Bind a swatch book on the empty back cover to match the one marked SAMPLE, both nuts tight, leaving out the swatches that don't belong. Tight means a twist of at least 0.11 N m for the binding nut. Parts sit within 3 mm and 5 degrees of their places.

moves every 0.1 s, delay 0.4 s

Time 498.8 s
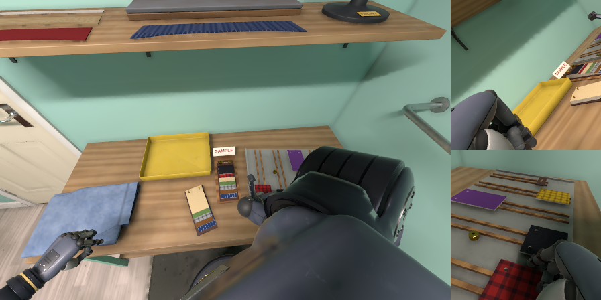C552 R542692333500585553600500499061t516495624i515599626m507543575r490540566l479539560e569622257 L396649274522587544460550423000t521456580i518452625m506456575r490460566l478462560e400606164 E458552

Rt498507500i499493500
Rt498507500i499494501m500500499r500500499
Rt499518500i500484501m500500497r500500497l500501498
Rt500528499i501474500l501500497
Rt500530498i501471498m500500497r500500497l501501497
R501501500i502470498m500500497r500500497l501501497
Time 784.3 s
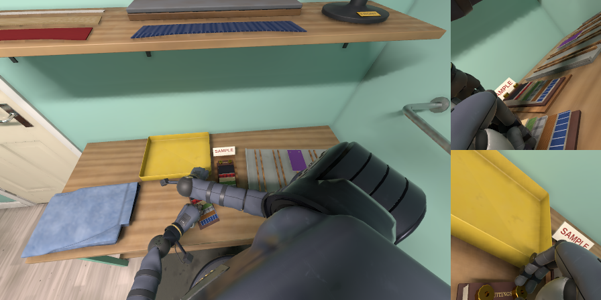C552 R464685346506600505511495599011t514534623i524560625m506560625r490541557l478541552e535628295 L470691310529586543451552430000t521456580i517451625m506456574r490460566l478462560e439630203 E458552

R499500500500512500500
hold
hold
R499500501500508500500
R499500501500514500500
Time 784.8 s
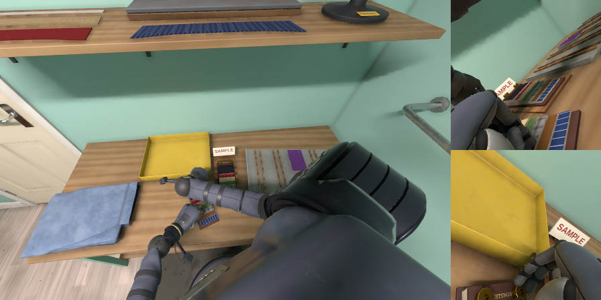C552 R463685346506600504520494598010t514535623i525560625m506559625r490542556l478542551e532628294 L469691310529586543451552430000t521456580i517451625m506456574r490460566l478462560e438630203 E458552

R499500501500511500500t507520493i497488496m500488495r500501499
hold
hold
hold
R499501501499508500500 Li500503499
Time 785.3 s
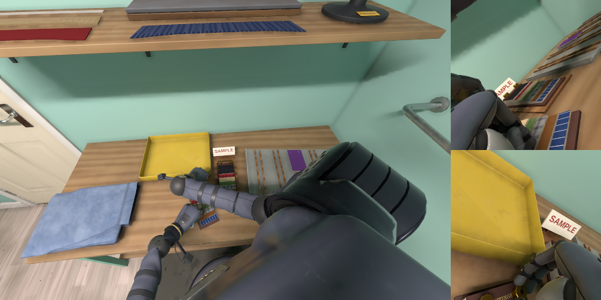C552 R463685346507600503535494594010t513535623i525560625m506559625r490542556l478542551e527628292 L469691310529586543451551430000t521456580i517452625m506456574r490460566l478462560e438630203 E458552

R499500501499515500500e483498501
R499500501500512500500t507521492m499488494
hold
hold
R499500501500508500500
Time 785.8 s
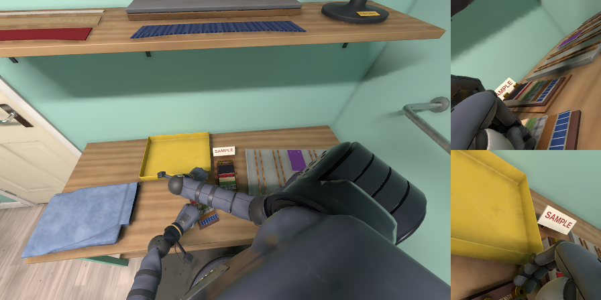C552 R463685346507600503542495591010t514534624i525560625m507559626r490543556l478542551e524628292 L469691310529586543451551430000t521456580i517452625m506456574r490460566l478462560e438630203 E458552

R499501501500514500500t508521492 Li501504498
R499501501500511500500
hold
Li501506498
Li500505498
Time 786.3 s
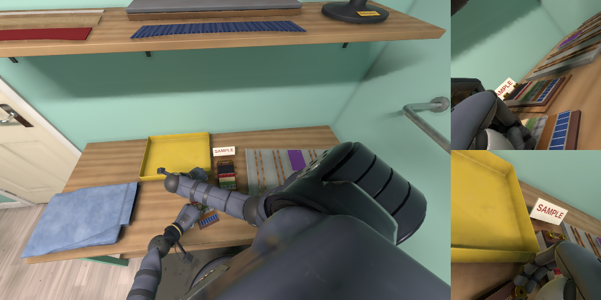C552 R463685346507600502554494584010t514534624i525560625m507559625r490543556l478542551e519628292 L469691310529586543451551430000t521456580i517452625m506456574r490460566l478462560e438630203 E458552

Li501506498
Rt509521491i497488495
Li501507498
Li501506498
Li501505498
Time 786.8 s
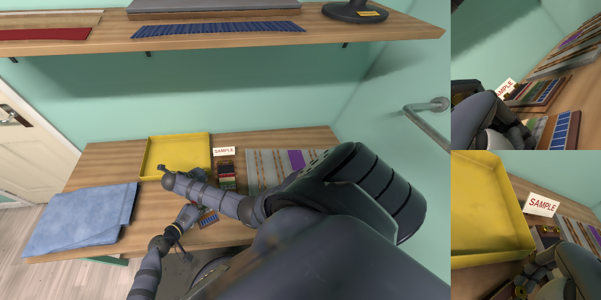C552 R463685346507600501562494578010t514534624i525560625m507559625r490543556l478542551e516627292 L469691311529586543451552430000t521456580i517452625m506456574r490460566l478462560e438630203 E458552

hold
R499500501 Li500503499
Li500504499
Rt506516495i497490497m499491496 Li500502499
Rt502505499i499497499m500497499 Li500503499
Rt500499500i500501500m500501500
Rt500498500i500502500m500502500 Li501505498
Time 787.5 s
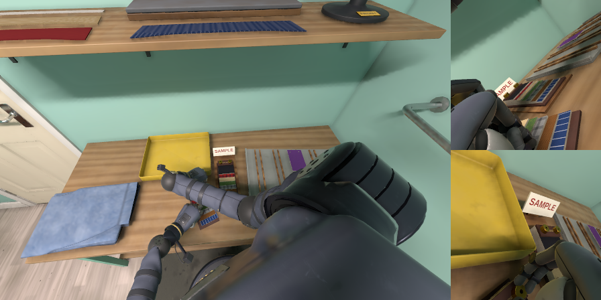C552 R463685346507600501562494578010t515534623i525560625m507559625r490543556l478542551e516627291 L469691311529586543451552430000t521456580i517453624m506456574r490460566l478462560e439630203 E458552

Rt501497500i500503500m500503500
Rt501496500i500504500m500504500
Rt500494500i499506500m500508499r500498504l501498504 Li501506498
Ri499504500r500499503l500499503
Rm500503500r500498506l501498506
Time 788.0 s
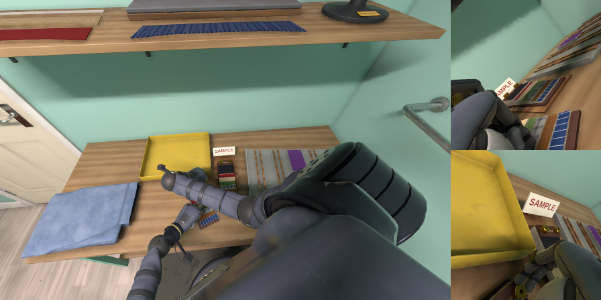C552 R463685346507600501562494578015t515532624i525562625m506561626r490543556l478542551e517627292 L469691311529586543451552430000t521456580i517452625m506456574r490460566l478462560e439630203 E458552

Li501505498
Rl500500503
Rt500499501r500500502l500500502
Rr500500502l500500502
Rr500500502 Li500504498
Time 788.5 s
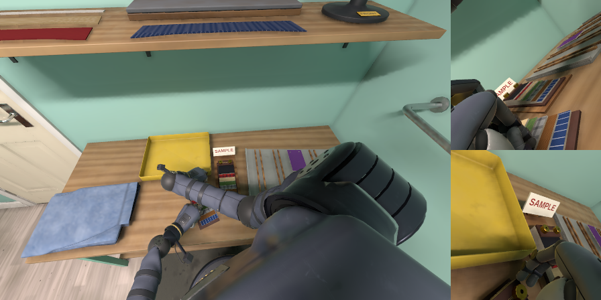C552 R463685346507600501562494578028t515526624i524568625m506569625r490541560l478540555e516627292 L469691311529586543451552430000t521456580i517452625m506456574r490460566l478462560e439630203 E458552

Rr500500502 Li500499500
Li499498501
Li499496501
hold
Li500498501
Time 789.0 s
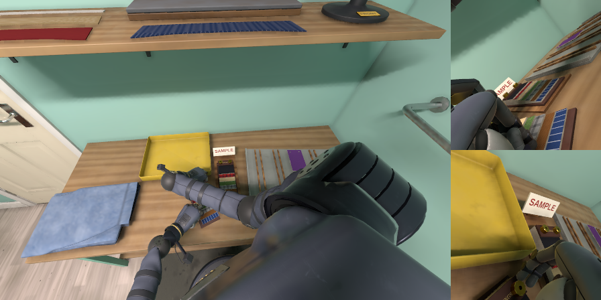C552 R463685346507600501562494578029t515525625i524569625m506569625r490540564l478539559e517627292 L469691310529586543451551430000t521456580i518456623m506456575r490460566l478462560e439630203 E458552

Li499496501
Li499497501
Ri499498500
R500500503499494499500 Li499497501
R500499504499488499500
R500499505500485500500 Li499496501
R500500505500484501500
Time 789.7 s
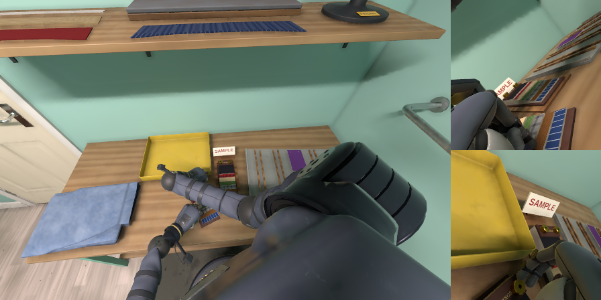C552 R463685346507600501562494578029t515525625i524569625m506569625r490540565l479539559e517627292 L469691310529586543451551430000t521456580i518455624m506456574r490460566l478462560e439630203 E458552

R500501504500484500500i500501500
R500501502500484500500 Li499495501
R500502501499484500500
R501501501499484500500t500502500i500499500
R500501501500485500500t500506498i500497499m500498499
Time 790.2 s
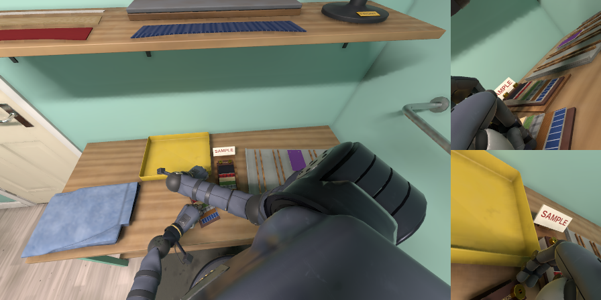C552 R463684348507600503542494590028t515525625i523568625m506569625r490540565l479539559e523628293 L469691310529586543451551430000t521456580i518454624m506456574r490460566l478462560e439630203 E458552

R501501501500485501500t500503500i500497500m500497500e520498508 Li499494502
R500501501500484501500t500504499m500498499
R500501501500485500500t501507498i500497499m500497499r500500498l500500498
R500502501499491500500t500499500i501500500m500500501r500500501l501500500 Li499494501
R501503502499497500500m500500501l500500501
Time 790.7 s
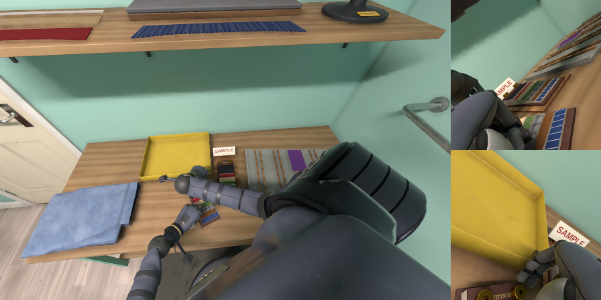C552 R463684348507600505515494599024t515528624i523567625m506568625r490540565l479539559e532628295 L469691310529586543451551430000t521456580i518454624m506456574r490460566l478462560e439630203 E458552

Rl500500501
R500502502 Li499493502
Rt500503501i500496500m500496500 Li499494501
Rt500504500i500495500m500495500
Rt500505500i499495500m500495500 Li499492502
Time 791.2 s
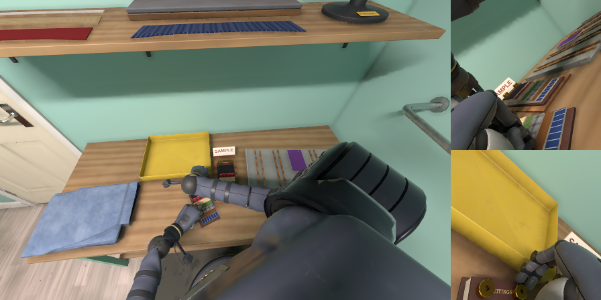C552 R463685348506600505497495600022t515529624i524565625m506566625r490540566l479539560e539627298 L469691310529586543451551430000t521456580i517453624m506456574r490460566l478462560e438630203 E458552

Rt500505500i499499500m500499500
Li498491502
Rt500502499i500497499m500497499r500500499 Li498491502
Rt501506497i499494498m499494497r500500498l500500498 Li498490502
Rt501511496i499491498m499491497r500500497l501500497 Li498489502
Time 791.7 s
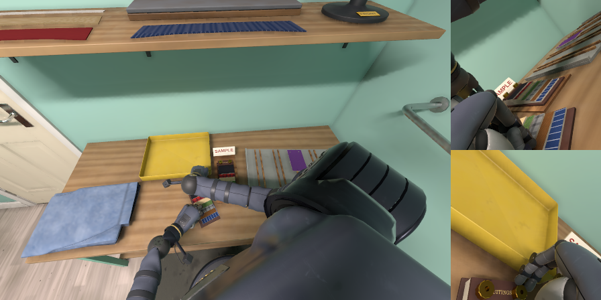C552 R463685348506600505498495600015t515532624i524562626m507562626r490540566l479539560e539627298 L469691310529586543451551430000t521456580i517453624m506456574r490460566l478462560e439630203 E458552

Ri499492498r500500497
Rr500500497l501501497 Li498489502
Rm500494497r500500497 Li498489502
Rr500500497l500500498 Li498489502
Rr499500497l500500498 Li498488502
R500501501500501500500t501513496i498492497m500493497l500500498
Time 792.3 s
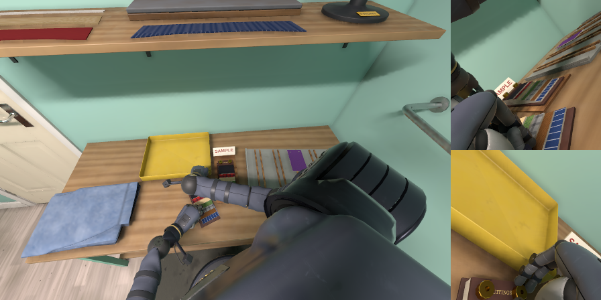C552 R463685348506600505498495600012t515534624i524561626m506561626r491540563l479539557e539627298 L469691310529586543451551430000t521456580i517452625m506456574r490460566l478462560e438630203 E458552

R500501501500508500500t502521492i497488495m500489495r500501498l500501498
R500501501500514500500t503523491i497487495m500488495r500501498l500501498 Li498488502
R499501500500510500500
R500501501500504500500m499488495r500501499l500501499 Li498488502
R500501501499501500500i498486495m499487494r500501499 Li498488502
hold
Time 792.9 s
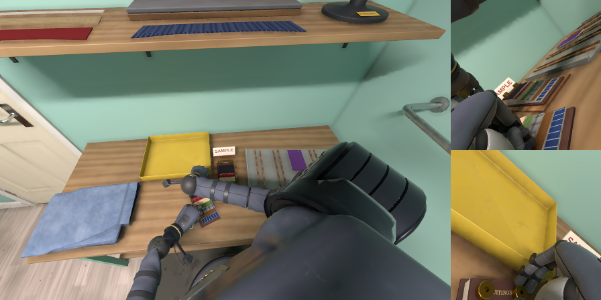C552 R463685348506600506502494600011t515534624i524560625m506561625r490540559l479540553e537627298 L469691310529586542451551430000t521456580i517451625m506456574r490460566l478462560e438630203 E458552

R500501501500501500500
R500501501500508500500t505522491r499501499 Li498487502
R499501501499514500500e486499502
R499501501499511500500
hold
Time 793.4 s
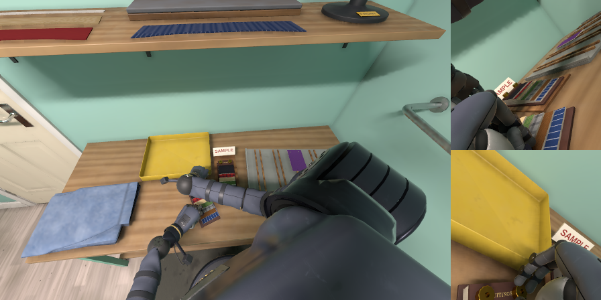C552 R463685348506600505512495599010t513535623i525560625m505560625r490542557l478542551e534628296 L469691310529586542451551430000t521456580i517451625m506456574r490460566l478462560e438630203 E458552

R500501501
R500501501500500500500t508521492i496486495r500501500
R500501501500501500500
R500501501500508500500
R500501501500514500500
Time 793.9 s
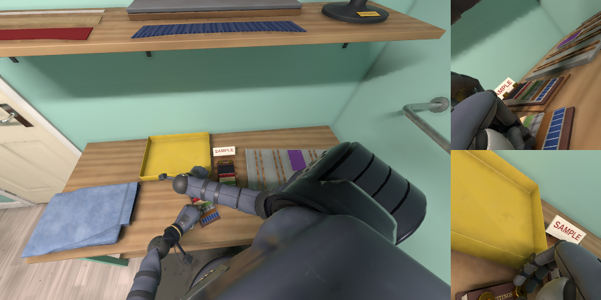C552 R463685348507600504525495597009t512536623i525560625m505560625r490542556l478542551e530628296 L469691310529586542451551430000t521456580i517450625m506456574r490460566l478462560e439630203 E458552

R500501501500511500500
hold
Rt502515494i498492497
hold
Rt502515493
Rt501508496i498497498m500493496r500499502l500499501
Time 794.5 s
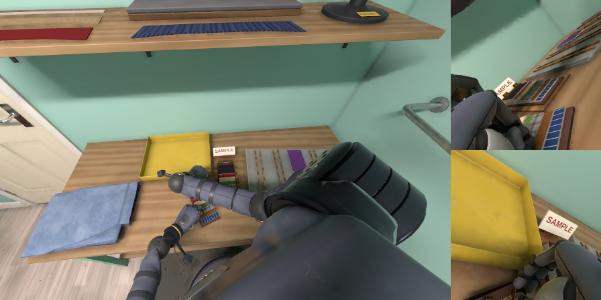C552 R463684348507600504538494592002t516541622i524556624m505560625r490543556l478542551e526628295 L469691310529586542451551430000t521456580i517449625m506456574r490460566l478462560e439630203 E458552

Rt500495501i499505500m501501499r501496504l501497503 Li498489502
Rt499485503i500511501m501507500r500498508l501498507
Rt499483503i501512501m501508500r500499507
Rt499480503i501511501l500500504
Rt500490501i500504500r500500502l500500502
Rt500498500i499500500
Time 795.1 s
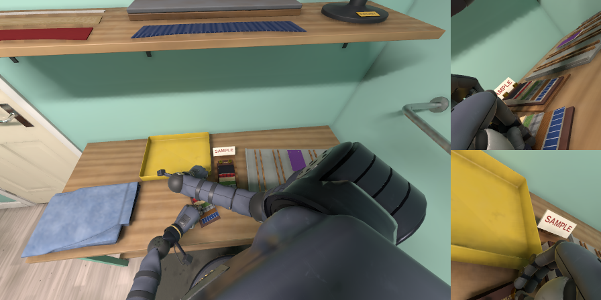C552 R463684348507600504538494592003t516541621i523557624m506561625r490541558l478540552e526628295 L469691310529586543451551430000t521456580i517449625m506456574r490460566l478462560e439630203 E458552

Rt500502500r500500501
Rt500503500
hold
Li498490502
hold
hold
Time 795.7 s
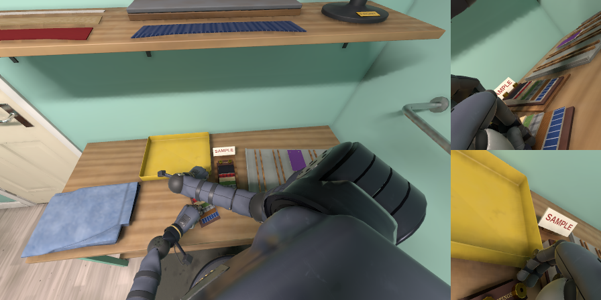C552 R463685348507600503538494592030t515524624i523569625m507569625r490540566l479539559e526628295 L469691310529586543451551430000t521456580i517450625m506456574r490460566l478462560e439630203 E458552

hold
R500502503
hold
R501502503
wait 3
R500497501499494500500
R499492501499489500500
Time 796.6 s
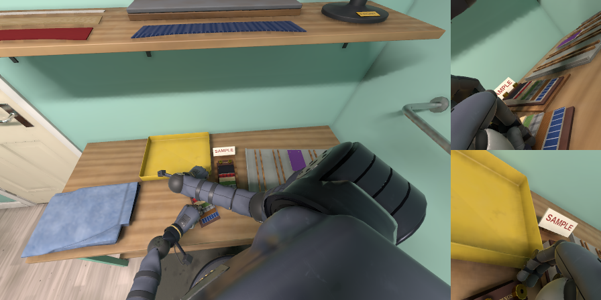C552 R463685348507600503538494592029t515525625i523569625m507569625r490540566l479539559e526628295 L469691310529586543451551430000t521456580i517450625m506456574r490460566l478462560e439630203 E458552

R494492499500486500500 Li498491502
R487495496500486500500
R480498492499486500500
R477500491500486500500 Li499491501
R480502492500486500500e498498505
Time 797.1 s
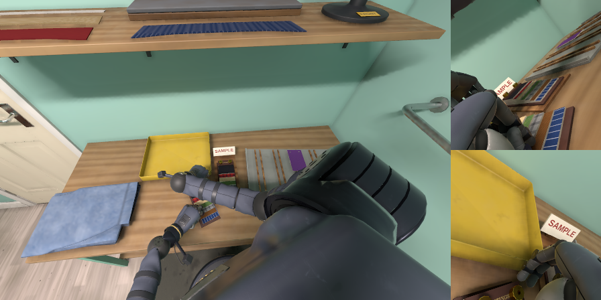C552 R463682348507600504529495596029t515525625i523569625m507569625r490540566l479539559e529628296 L469691310529586543451551430000t521456580i517450625m506456574r490460566l478462560e439630203 E458552

R487504495499487500500
R495504499499492500500
R499502501
R500501501500499500500
hold
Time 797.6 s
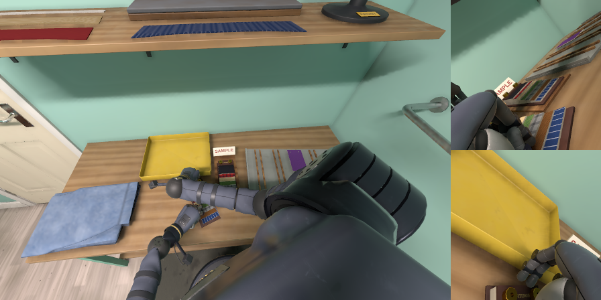C552 R453682343506600506503494600029t515525625i523569625m507569625r490540566l479539559e529627297 L469691310529586543451551430000t521456580i517450625m506456574r490460566l478462560e439630203 E458552

Rt500502500i500497501m500497501 Li498490502
R499501502t500504499i501500500m500499500
Rt500509498i500497499m500497499r500500498l500500498
R499505502500500501500t500502500i500498500m500498500r500499500l501500500
R500508502t500504499i500496499m500497499r500500499l500500499
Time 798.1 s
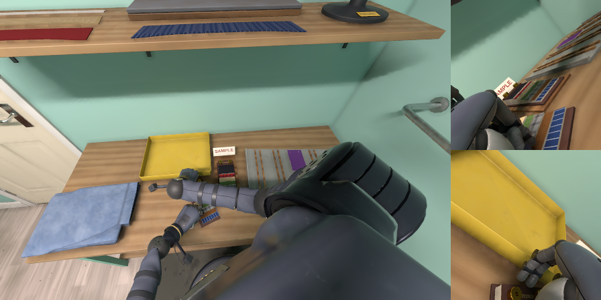C552 R452682343506600506497495600028t515525625i523569625m507569625r490540566l479539559e530627298 L469691310529586543451551430000t521456580i517450625m506456574r490460566l478462560e439630203 E458552

R500508502t500496501i500500501m500500501r500500501l500500501
R500506502l500500501
hold
hold
Rt500504500i500494499m500495499
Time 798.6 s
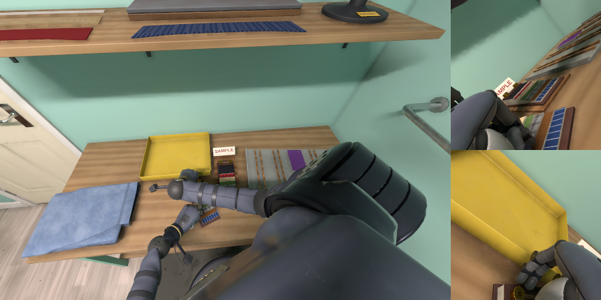C552 R452684343505600506497494600018t515532623i524564625m506565625r490540565l479539558e529627298 L469691310529586543451551430000t521456580i517450625m506456574r490460566l478462560e439630203 E458552

Rt500505500m500494499
Rt500505500i500494500m500494500
Rt500499500i500496500m499500500
Rt500503499i500499499m500499499 Li498489502
Rt501509497i499498498m500497498r500500498l500500498
Rr500500497l501500497
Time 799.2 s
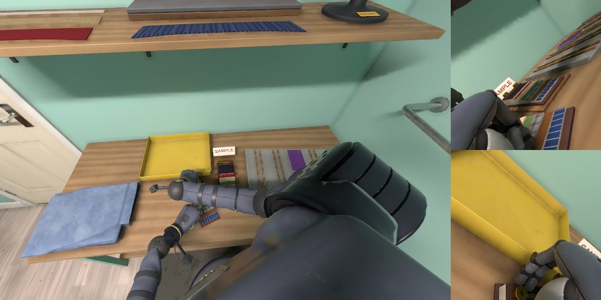C552 R452685343505600506497494600016t515531624i524562625m507562625r490540566l479539559e529627298 L469691310529586543451551430000t521456580i517450625m506456574r490460566l478462560e439630203 E458552

Rt500507498r500500497
Rt500507498i500496499r500500497l501501497
Rm500496499r500500497
Rr500500497l500500498
R500501502499501500500t500510497i499496499m499495498r500500497l500500498
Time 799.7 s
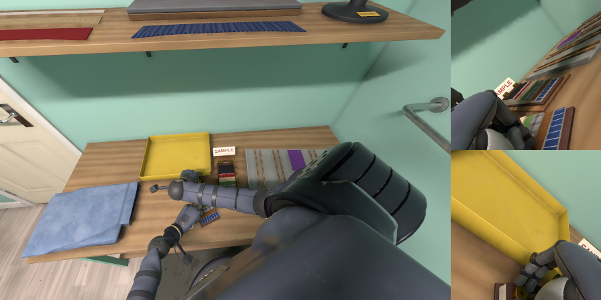C552 R452685343505600506497494600014t516532624i523561625m506561625r490540564l479539558e529627298 L469691310529586543451551430000t521456580i517450625m506456574r490460566l478462560e439630203 E458552

R500501501499508500500t501515495i498494498m499493497l500500498
R500501501500514500500i498493498r500501498l500501498
R499501501500511500500t501515495m500493497r500501498l500501498
Ri499492498
Rr500501499l500501499
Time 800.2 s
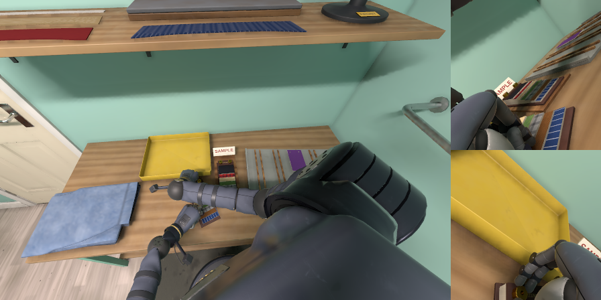C552 R452685343505600505499495600013t515533624i524560625m506560625r490540559l479540554e529627298 L469691310529586543451551430000t521456580i517450625m506456574r490460566l478462560e439630203 E458552

Rt503515495i499492497
Rt503516495m500492497r499501499
Ri498492497r499501499
R500500502500504500500t503517494m500491496
R500501502500511500500t504517494r500501499
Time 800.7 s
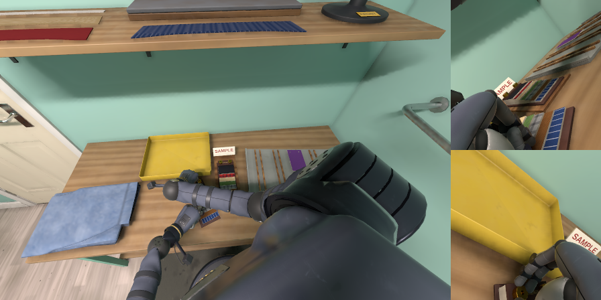C552 R452685343506600505512495599012t514534623i524560625m506561625r490541557l478541551e524627296 L469691310529586543451551430000t521456580i517450625m506456574r490460566l478462560e439630203 E458552

R500501502500513500500i498491497 Li498490502
Rt504518494m499490496
Rt505519493i498491497m499489495r500501500
hold
hold
R500501501499508500500
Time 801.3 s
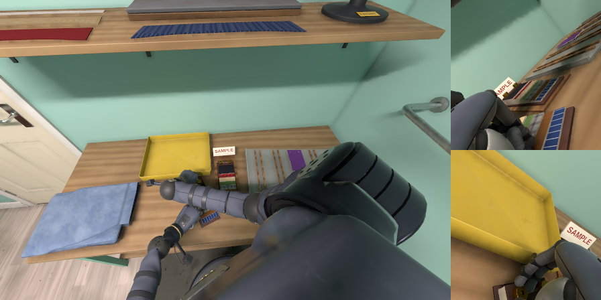C552 R452685343506600504523494597011t514534623i524560625m507561625r490542556l478542551e521627294 L469691310529586543451551430000t521456580i517450625m506456574r490460566l478462560e439630203 E458552

R500501501499515500500
R500501501500512499500
hold
Rt508519494
hold
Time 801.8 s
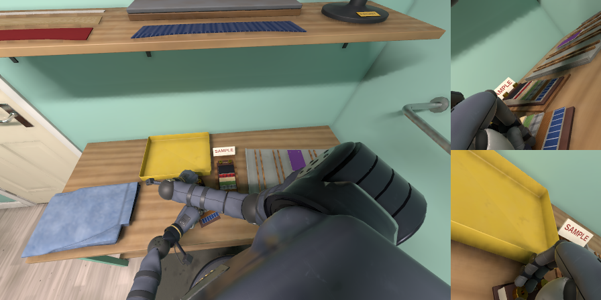C552 R452685343506600504528495596011t514534623i524560625m506561625r490543556l478542551e519627294 L469691310529586543451551430000t521456580i517450625m506456574r490460566l478462560e439630203 E458552

R500501501499501500500t508521492i498490496m499488494
R500501502500508500500t508522491i498489496m499487494
R500501502500514500500i498488495
R500501502500511500500t508522491m500489495
hold
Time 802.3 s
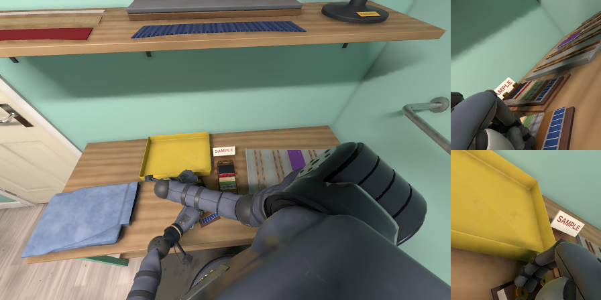C552 R452685343507600503538494592011t513534624i524560625m506561625r490543556l478542551e515627293 L469691310529586543451551430000t521456580i517450625m506456574r490460566l478462560e439630203 E458552

hold
R500501502500508500500e492496504
R499501502500515500500
R499501503500512500500
hold
